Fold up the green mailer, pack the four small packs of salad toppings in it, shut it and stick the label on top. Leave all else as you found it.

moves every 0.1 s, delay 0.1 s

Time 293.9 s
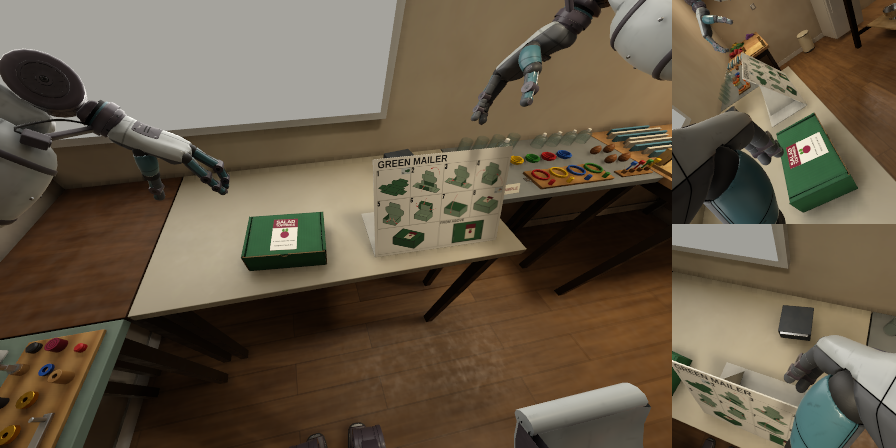C550 R598559393469569435481563576113t521492653i530626654m506624654e646531301 L412589350500600500402500481119t521514652i530372654m505370655e342574255 E490550

hold
L501499499
R502500499
L501499499
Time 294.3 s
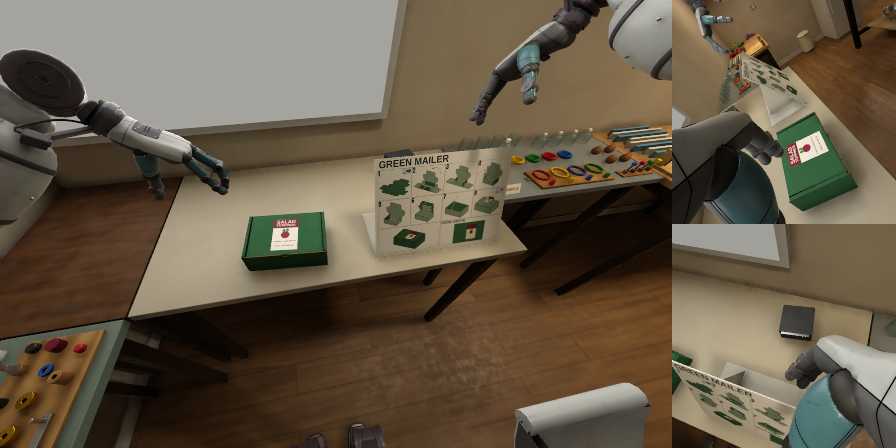C550 R598559393470569434481563575119t522486652i530630653m506630654e646531301 L412589350500600500402500481119t521514652i530372654m505370655e342573254 E490550

hold
R500500500
hold
hold
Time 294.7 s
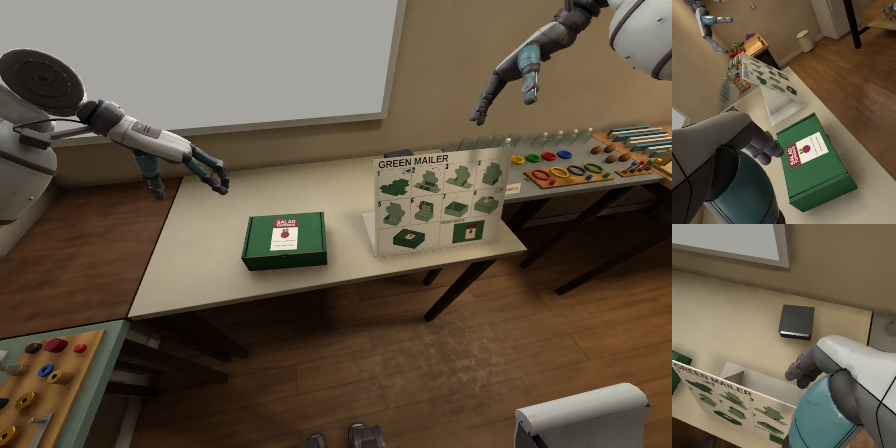C550 R599559393470569434481563575119t522486652i530630653m506630654e647531301 L413589350500600500402500481119t521514652i530372654m505370655e342573254 E490550

hold
hold
L500500500
hold
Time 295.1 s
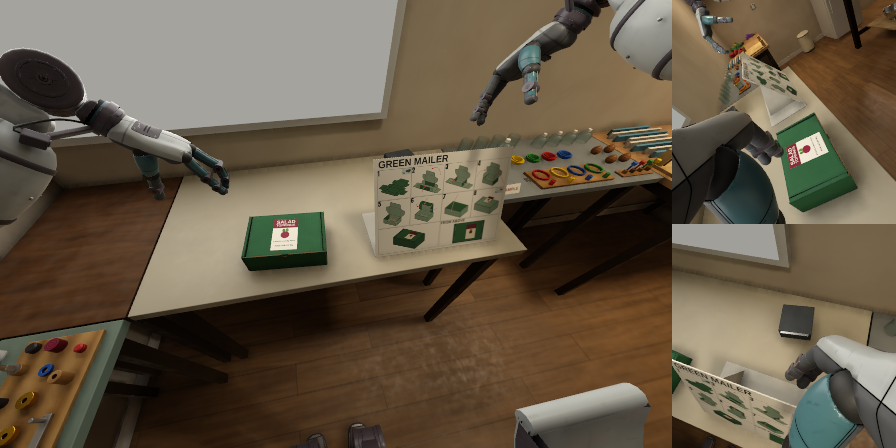C550 R599559393470569434481563575119t522486652i530630653m506630654e646531301 L413589350500600500402500481119t521514652i530372654m505370655e342573254 E490550

hold
hold
hold
hold
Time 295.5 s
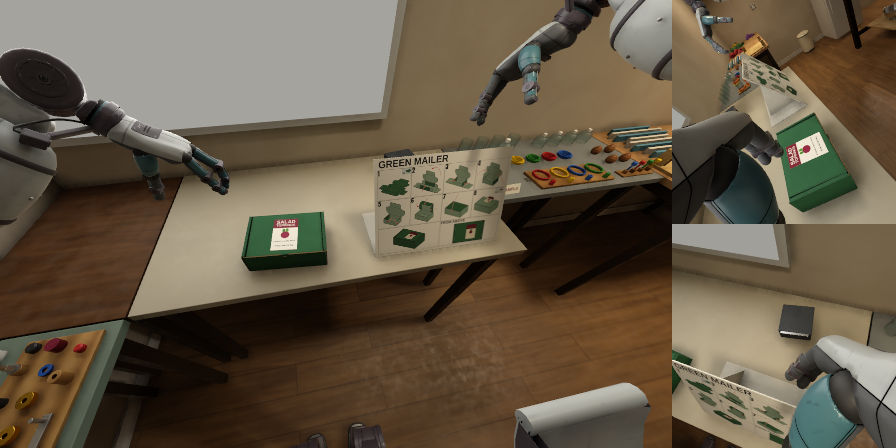C550 R599559392470569434481563575119t522486652i530630653m506630654e647531301 L413589350500600500402500481119t521514652i530372654m505370655e342573254 E490550

done
